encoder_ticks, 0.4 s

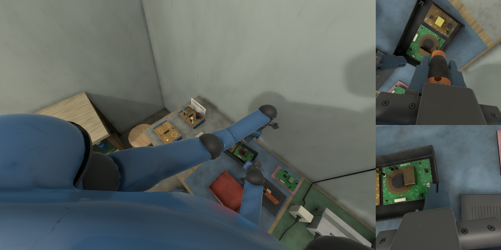R joints 4 -20 115 -14 -55 22, 447 -290 845, 62 -25 -74, -38 -92 -1, 2. L joints -42 54 43 0 -97 132, 551 -210 965, 0 -1 -100, 100 0 0, 33. Torso joints 708. Base. Camera 98 22 1622, 54 17 -83, 30 -95 0
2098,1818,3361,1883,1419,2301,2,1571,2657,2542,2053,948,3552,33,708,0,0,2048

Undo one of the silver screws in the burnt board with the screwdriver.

2098,1818,3362,1883,1419,2302,0,1570,2659,2546,2049,939,3572,23,708,0,0,2048
